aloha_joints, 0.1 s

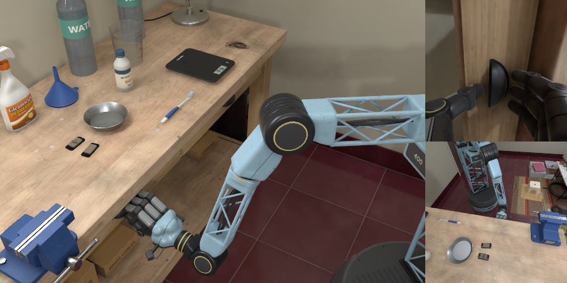R joints 11 83 7 79 32 -87 -16, 937 -271 761, 70 -70 16, -11 11 99, 44, tips 0 -34 175, 30 34 178, 0 34 178, -30 34 178. Torso joints 479. Camera 935 711 1823, -19 -74 -64, -97 25 0
[0.199, 1.446, 0.120, 1.379, 0.563, -1.526, -0.278, 0.29, 0.000, -0.034, 0.175, 0.030, 0.034, 0.178, 0.000, 0.034, 0.178, -0.030, 0.034, 0.178, 0.479]

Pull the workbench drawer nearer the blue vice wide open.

[0.204, 1.453, 0.114, 1.352, 0.557, -1.513, -0.280, 0.11, 0.000, -0.013, 0.169, 0.030, 0.022, 0.175, 0.000, 0.022, 0.175, -0.030, 0.022, 0.175, 0.479]
